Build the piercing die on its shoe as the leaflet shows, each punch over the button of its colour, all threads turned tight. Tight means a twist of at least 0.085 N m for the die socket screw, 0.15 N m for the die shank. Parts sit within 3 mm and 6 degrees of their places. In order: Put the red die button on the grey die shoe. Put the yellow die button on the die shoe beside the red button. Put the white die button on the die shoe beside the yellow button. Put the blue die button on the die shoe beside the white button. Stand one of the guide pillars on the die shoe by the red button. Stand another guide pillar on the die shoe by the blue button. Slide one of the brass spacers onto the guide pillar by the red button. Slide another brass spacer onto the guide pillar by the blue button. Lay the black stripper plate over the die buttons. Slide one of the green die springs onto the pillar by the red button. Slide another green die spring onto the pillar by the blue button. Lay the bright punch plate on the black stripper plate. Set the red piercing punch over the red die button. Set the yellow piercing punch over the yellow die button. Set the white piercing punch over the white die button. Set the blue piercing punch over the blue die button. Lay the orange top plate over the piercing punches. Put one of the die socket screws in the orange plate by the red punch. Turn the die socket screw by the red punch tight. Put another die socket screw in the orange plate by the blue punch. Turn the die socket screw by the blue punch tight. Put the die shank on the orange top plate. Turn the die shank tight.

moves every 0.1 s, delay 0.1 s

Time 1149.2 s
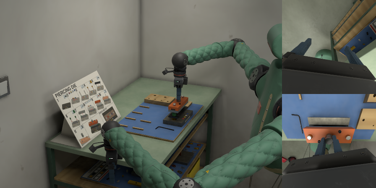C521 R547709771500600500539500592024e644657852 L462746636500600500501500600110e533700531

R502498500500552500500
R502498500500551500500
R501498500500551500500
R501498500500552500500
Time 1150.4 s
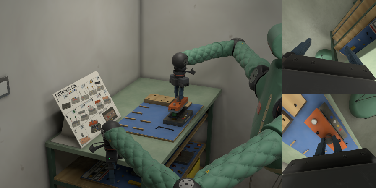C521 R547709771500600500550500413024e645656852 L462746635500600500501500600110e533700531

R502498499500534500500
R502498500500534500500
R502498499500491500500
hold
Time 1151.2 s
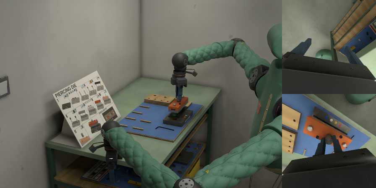C521 R547709771500600500528500404024e644657852 L462746636500600500501500600110e533700531

R501499499500510500500
R502499499500513500500
R502499499500514500500
R502499500500514500500
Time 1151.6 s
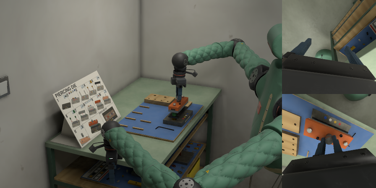C521 R547709771500600500512500401024e644657852 L462746635500600500501500600110e533700531

R501498500500513500500
R501498499500513500500
R501498499500514501500
R502499499500514501500
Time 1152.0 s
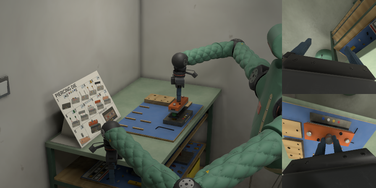C521 R547709771500600500494500400024e644657852 L462746636500600500501500600110e533700531

R502499499500513500500
R502498499500510500500
R502498500500507500500
hold
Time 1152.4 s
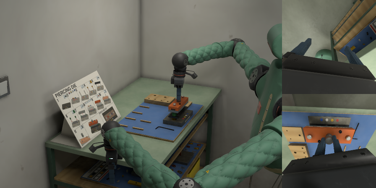C521 R547709771500600500480500402024e644657852 L462746636500600500501500600110e533700531

hold
hold
hold
R501498499500501500512
hold
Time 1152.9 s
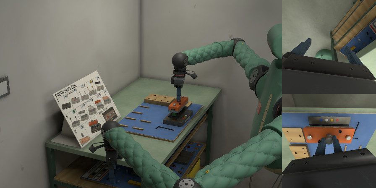C521 R547709771500600500479500402024e644657852 L462746635500600500501500600110e533700531

hold
hold
R502499500
hold
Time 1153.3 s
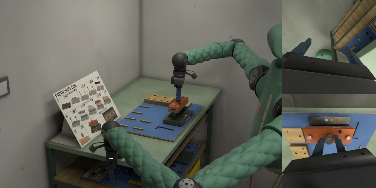C521 R547709771500600500479500402036e644657852 L462746635500600500501500600110e533700531

hold
hold
R501494499
R501488499500500500504
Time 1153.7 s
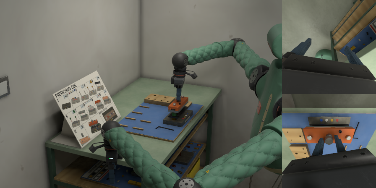C521 R547709771500600500479500402036e644657852 L462746635500600500501500600110e533700531

R502479500
R502471500500500500510
R502462500
R501457500500500500503
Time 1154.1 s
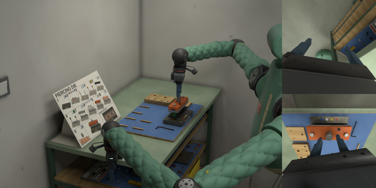C521 R547699771500600500479500402046e642661852 L462746635500600500501500600110e533700531

R502460500
R502466499
R502477499
R502486499e483517497
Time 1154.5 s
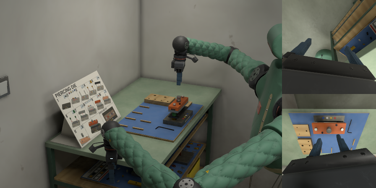C521 R547684771500600500479500402049e634673851 L462746636500600500501500600110e533700532

R502492499e491507499
hold
hold
hold
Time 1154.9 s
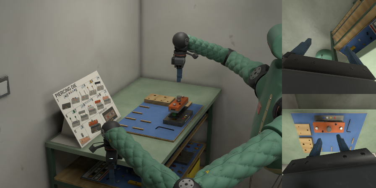C521 R547681771500600500479500402049e633672851 L462746635500600500501500600110e533701531

R501499500
hold
hold
hold
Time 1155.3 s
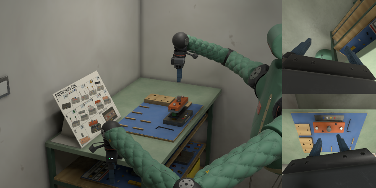C521 R547681771500600500479500402049e633672851 L462746635500600500501500600110e533701531

hold
hold
hold
hold
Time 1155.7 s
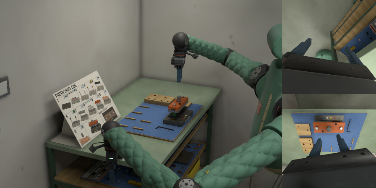C521 R547681771500600500479500402049e633672851 L462746635500600500501500600110e533701531

hold
hold
hold
hold
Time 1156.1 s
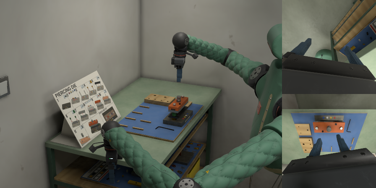C521 R547681771500600500479500402049e633672851 L462746635500600500501500600110e533701531

done
